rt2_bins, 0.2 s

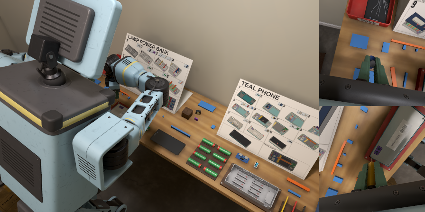R 424 118 91, 0 1 -100, -73 -68 0, 13. L 434 318 86, 43 0 -90, 0 -100 0, 10. Base. Camera -218 -632 1075, 54 40 -75, 59 -81 -1

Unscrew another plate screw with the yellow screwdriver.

0 128 128 125 128 128 147 255 128 128 128 128 128 128 255 128 128 128
